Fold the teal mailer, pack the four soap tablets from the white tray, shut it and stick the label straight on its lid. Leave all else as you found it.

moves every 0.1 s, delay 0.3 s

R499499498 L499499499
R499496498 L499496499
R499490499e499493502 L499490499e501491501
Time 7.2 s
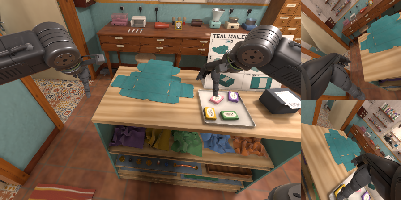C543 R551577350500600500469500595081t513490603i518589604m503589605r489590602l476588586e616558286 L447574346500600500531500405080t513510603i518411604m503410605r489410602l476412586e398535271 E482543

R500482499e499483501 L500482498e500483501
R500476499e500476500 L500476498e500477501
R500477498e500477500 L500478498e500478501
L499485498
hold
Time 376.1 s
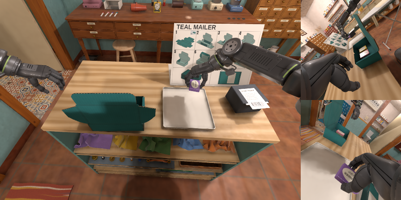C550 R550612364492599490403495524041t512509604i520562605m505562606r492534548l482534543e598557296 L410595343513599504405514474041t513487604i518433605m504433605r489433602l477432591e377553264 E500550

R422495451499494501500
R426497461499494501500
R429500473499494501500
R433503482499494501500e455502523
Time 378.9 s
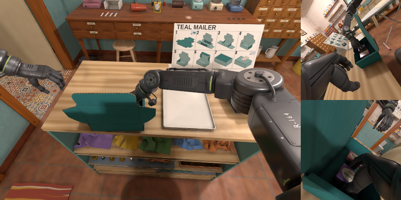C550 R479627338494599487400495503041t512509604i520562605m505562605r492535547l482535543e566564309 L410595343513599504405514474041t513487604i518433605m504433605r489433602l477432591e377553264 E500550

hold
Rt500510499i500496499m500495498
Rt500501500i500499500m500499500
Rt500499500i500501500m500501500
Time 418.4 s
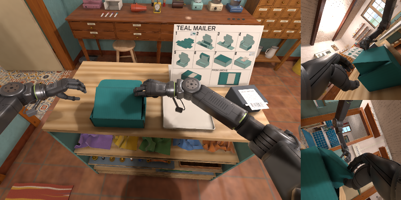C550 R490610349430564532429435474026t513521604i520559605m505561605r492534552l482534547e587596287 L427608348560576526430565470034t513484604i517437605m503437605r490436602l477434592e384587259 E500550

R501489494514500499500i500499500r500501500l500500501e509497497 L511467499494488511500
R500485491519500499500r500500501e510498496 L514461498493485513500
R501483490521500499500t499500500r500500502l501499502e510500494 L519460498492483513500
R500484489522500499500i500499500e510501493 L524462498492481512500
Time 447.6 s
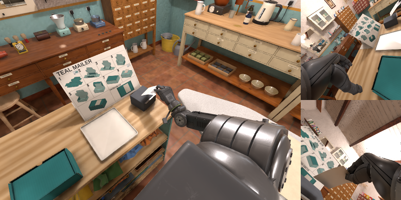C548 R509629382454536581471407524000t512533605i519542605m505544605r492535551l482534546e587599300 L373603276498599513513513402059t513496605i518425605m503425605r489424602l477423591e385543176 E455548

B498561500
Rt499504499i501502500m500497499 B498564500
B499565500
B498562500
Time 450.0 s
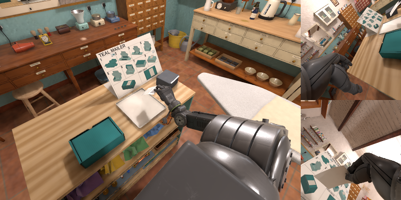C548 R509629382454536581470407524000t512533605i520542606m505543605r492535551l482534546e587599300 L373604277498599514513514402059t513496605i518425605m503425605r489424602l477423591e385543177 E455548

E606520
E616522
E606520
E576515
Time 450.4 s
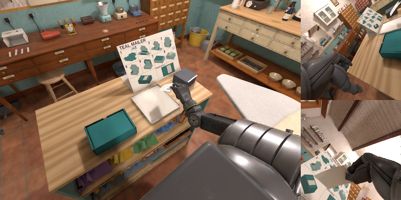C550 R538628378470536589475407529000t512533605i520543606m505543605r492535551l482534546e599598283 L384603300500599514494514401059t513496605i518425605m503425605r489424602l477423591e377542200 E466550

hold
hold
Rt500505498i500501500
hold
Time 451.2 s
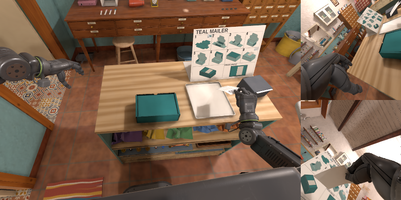C555 R599627348512536593491407537000t512533604i519542606m505543605r492535551l482534546e612597235 L427601345506599512452514414059t513496605i518425605m503425605r489424602l477423591e377540258 E492555

Lt499504500i501495501m501497501r500507499l500502501
Lt500509500i501490501m501492501r501527490l502518502
Lt500512499i502489499m502489500r502540470l505539490
Lt500509498i501492498m501490499r502531458l506541468
Lt500505499i501496499r502513467l503523461
Ll500503473
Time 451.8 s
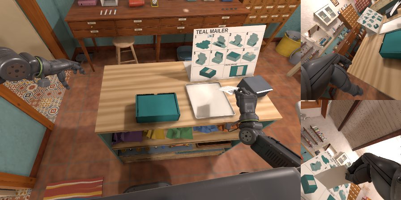C555 R599626348512536593491407537000t512533604i519542606m505543605r492535551l482534546e612597235 L427601345506599512452514414073t513503605i519417606m504419606r490445596l478436593e377540258 E492555

Lr500500496l499498488
Li500501500m500501500r500500498l500499496
R484499498500501500500 L505504500500503500500t500494501i500506501m500506500l501500498
R460500496500503501500 L512512501500507500500t500489501i500511501m500512500
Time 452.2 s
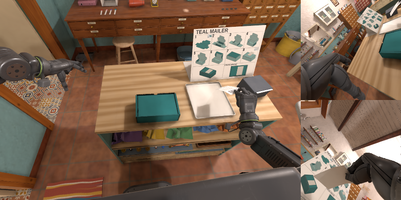C555 R599626348512536593491407537000t512533604i519542606m505543605r492535551l482534546e612597235 L427601345506599512452514414080t513510603i520411604m505411605r492467557l482467553e377540258 E492555

R437500493500505502500 L519519502500511500500t500488501i500514501m500512500l500500499
R422500492500506502500e451544487 L522524503500513500500t500488500i500512500m501512500
R417499492500507502500e444545490 L524525503500514499500t500488500i500511500m501512500
R414499492500507502500 L525525503500515500500t500498500i500499500m500501500
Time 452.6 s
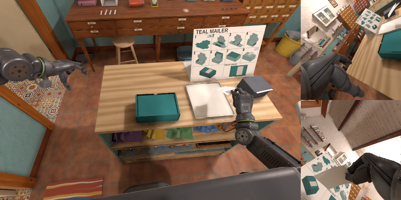C555 R593627348513536592492408537000t512533604i519542606m505543605r492535551l482534546e610599235 L429603346507599512448513415069t513502605i520420605m505420605r492467556l482467550e377541259 E492555

R415498492500506502500 L526525503501515500500t501485499i500507500m500507499r500500499l500500499
R415499492500506503500 L526525503501515500500t500498500i500503500m500503500r499500500l501500500
R415499492500506503500 L526526503501515499500t500497500m500504500
R414499493500506503500e436523510 L526526503500515499500t500489498i500506499m500506499r500499500
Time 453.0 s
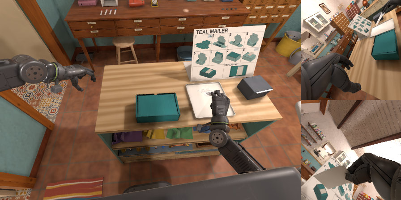C555 R569627345520536591496408538000t512533604i519542606m505543605r492535551l482534546e594612231 L436611347508599510436513424050t513492605i520429606m505430605r492467556l482467550e380544265 E492555

R414499493500506502500e449517523 L525526503500515499500t499500500i500501500m500501500
R414499493500506502500e461513536 L526525503500515500500
R420502493500505502500e468509541 L535529504500518501500i500498500
R429507493e467507536 L550536506499523502500t500503500
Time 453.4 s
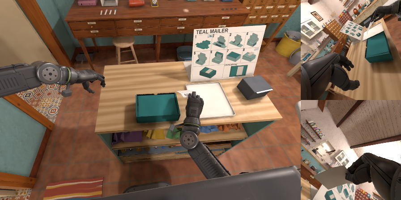C555 R546627344525537589501408538000t512533604i519542606m505543605r492535551l482534546e573622230 L443618348510599509426514434036t513484604i520435605m505436605r491466555l483467550e384550272 E492555

R437512493e464504526 L563543507499528503500
R442515494 L571546508499531504500
R454512495 L561538506499526503500
R471508497 L541524502500517502500
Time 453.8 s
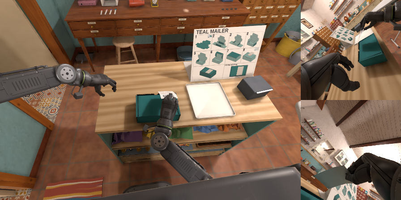C555 R522628342530537588505407538000t512533604i519542606m505543605r492535551l482534546e562626241 L453627349511599506415513448039t512486605i520435605m506435605r492466555l483467550e390558279 E492555

R486503498
L508503498
hold
hold
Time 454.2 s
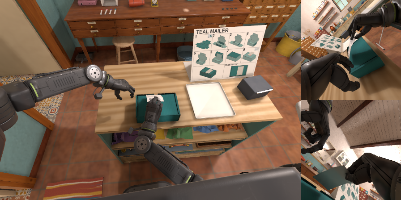C555 R505632340530538588506408538000t512533604i519542606m505543605r492535551l482534546e550626245 L472640351509600502404509475039t512487604i520435605m506435605r492466555l483467550e406569290 E492555

hold
hold
hold
R502500499 L500499500
hold
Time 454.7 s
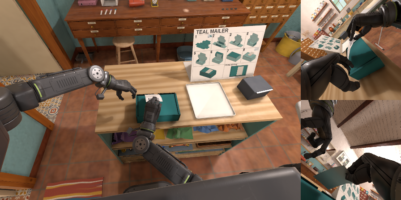C555 R505632340529538588506408538000t512533604i519542606m505543605r492535551l482534546e549626245 L473640351509600502403509477039t512487604i520435605m506435605r492466555l483467550e408570291 E492555

R502500500
hold
hold
hold
R501500499500500499500
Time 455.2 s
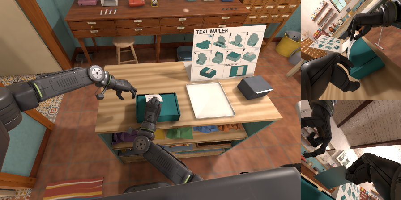C555 R505632340529538588506408538000t512533604i519542606m505543605r492535551l482534546e550626245 L473640352509600502403509477039t512487604i520435605m506435605r492466555l483467550e408570291 E492555

R500504499500500497500
R498509499501500495500
R498512500501500495500
R499512500
R500511499
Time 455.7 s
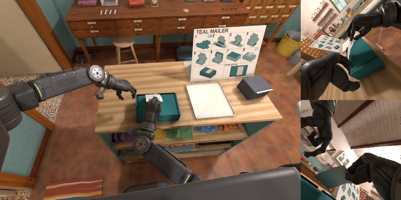C555 R505633341530537588504408538000t512533604i519542606m505543605r492535551l482534546e550626245 L473640352509600502403509477039t512487604i520435605m506435605r492466555l483467550e408571291 E492555

R500510498
R500512495
R501515491 L503500499500501501500
R501518489 L515502499499504503500e515497510
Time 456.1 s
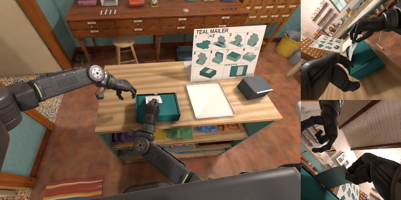C555 R504637341531535588501407537000t512533604i519542606m505543605r492535551l482534546e549626247 L473640352509600502403509477039t512487604i520435605m506435605r492466555l483467550e408570291 E492555

R501518489499500500500 L530505499499507505500
R501515492 L540507499499507505500
R502511495498500500500 L544508499
R501508496497500500500 L543509499
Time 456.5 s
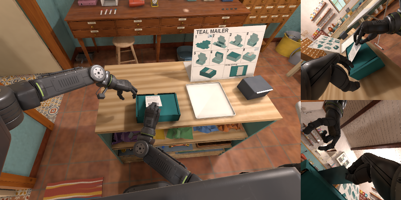C555 R505641339531535588501407537000t512533604i519542606m505543605r492535551l482534546e549626246 L475641352507600502403508478039t512487604i520435605m506435605r492466555l483467550e409570291 E492555

R501506497496500500500 L543509498
R500504497 L551512498e542508512
L557516499e550511511
L547521499
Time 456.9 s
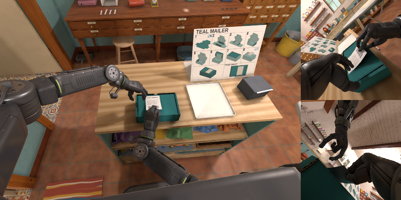C555 R504645337531537588501408539000t512533604i519542606m505543605r492535551l482534546e548626245 L485643351504600500401504483039t512487604i520435605m506435605r492466555l483467550e418571296 E492555

L530522499
L513517499
hold
Lt499497500
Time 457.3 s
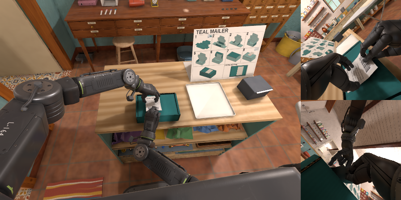C555 R504646337531539587501409541000t512533604i519542606m505543605r492535551l482534546e548626245 L502649352504600500401503484039t512487604i520435605m506435605r492466555l483467550e431574299 E492555

Rt501509498i501501500m500497499
R500499500 Lt499495500
hold
Lt499494501
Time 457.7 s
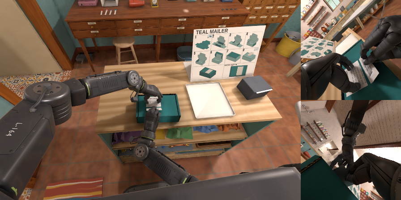C555 R505646337531539587501409541000t512530605i519541605m505543605r492535551l482534546e548626246 L504650352503600500401503483042t513490604i520435605m506435605r492466555l483467550e436576300 E492555

Lt499493501
Rt501506498
Rt500502499i500501500m500499499 Lt499493500
Rt500499500m500501500 Lt498492500
Rt500499500i500502501m500502500
Rt500499500i500504501m500503500 Lt498492500
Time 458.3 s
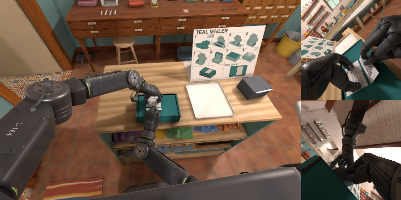C555 R505646338531539587501409541000t512531605i520541605m505543605r492535551l482534546e548627246 L504650353502600500401502483042t513489605i520435605m506435605r492466555l483467550e436576301 E492555

Rt500498500i500505501m500503500 Lt498491499
Rt501495500i500509501m500506501r500500501l500500501
Rt501490499i500510500m500510500r500500502
Rt502490498i501515501m500509500r500500502l500500501 Lt498491499
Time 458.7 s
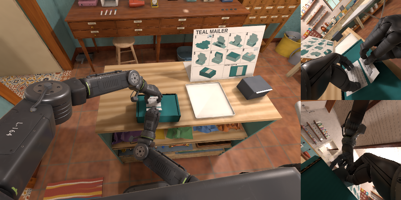C555 R504646338531539587501409541001t512529605i519541605m505544605r492535551l482534546e548627246 L504650353502600500401502483041t513489605i520435605m506435605r492466555l483467550e436576301 E492555

Rt502492498i501513500l500500501 L501508499t498490500
Ri501506499r500500502l500500501
Rr500499503l501499503
Rt502497500 Lt498489499
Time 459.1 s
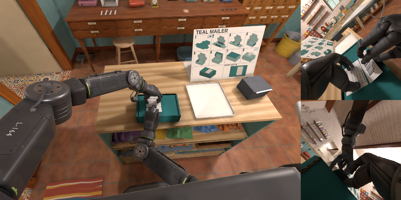C555 R505646338531539587501409541019t511520605i519550606m505554605r492535552l482534547e548627246 L504650353502600500401502483041t513488604i520435605m506435605r492466555l483467550e436576301 E492555

Rt502497501
Lt498488499
Rt502497501
Lt498488499
